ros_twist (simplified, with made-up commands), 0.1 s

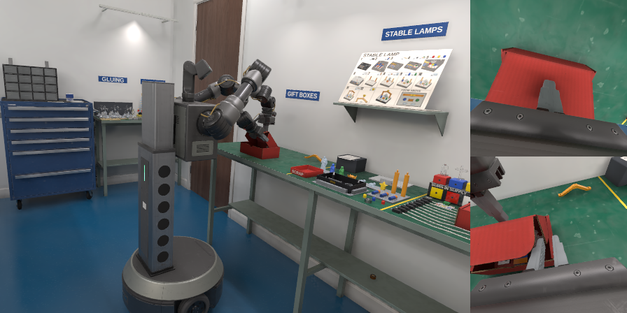R 513 -96 123, 82 1 -57, 2 -100 1, 16. L 604 10 126, 0 0 -100, 1 -100 0, 0. Base. Camera -676 -1404 418, 58 78 -23, 81 -58 7

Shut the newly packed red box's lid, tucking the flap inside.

right_twist: {linear: {x: -0.027, y: -0.056, z: 0.130}, angular: {x: 0.04, y: 0.35, z: -0.03}}
right_gripper: {position: 0.000}
left_twist: {linear: {x: 0.000, y: 0.000, z: 0.000}, angular: {x: 0.00, y: 0.00, z: 0.00}}
left_gripper: {position: 0.000}
cmd_vel: {linear: {x: 0.000, y: 0.000}, angular: {z: 0.00}}
